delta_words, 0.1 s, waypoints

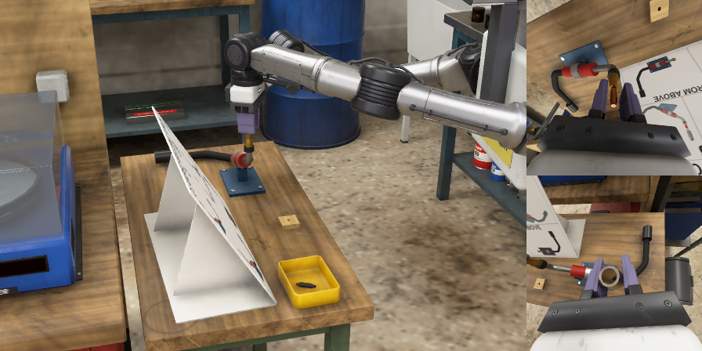R -79 628 1722, -74 56 -37, -45 0 89, 24. L -42 632 1526, 0 100 0, -28 0 -96, 21. Base. Camera 829, -1 45 90, 100 1 0

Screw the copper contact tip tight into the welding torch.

R right 0 close 24 L right 0 ccw 39 B500499500
